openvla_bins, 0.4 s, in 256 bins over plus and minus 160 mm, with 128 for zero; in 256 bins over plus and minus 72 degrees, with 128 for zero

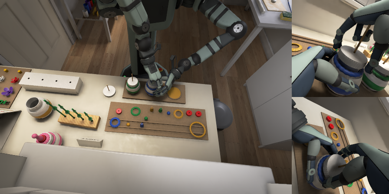R 43 -75 753, -2 46 89, 50 78 -39, 68, tips 13 -3 105, 20 77 105, 5 78 106, -8 35 48. L 43 -57 790, -95 21 22, -8 -88 47, 77, tips 13 7 104, 18 -82 105, 3 -84 105, -10 -83 102. Base. Camera 1478, 2 -47 -88

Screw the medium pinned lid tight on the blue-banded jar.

128 129 127 129 96 67 221 128 130 128 128 128 128 128 128 128 128 127 131 128 129 128 128 128 128 198 128 128 128 128 128 128 128 128 128 128 128 128 128 128 128
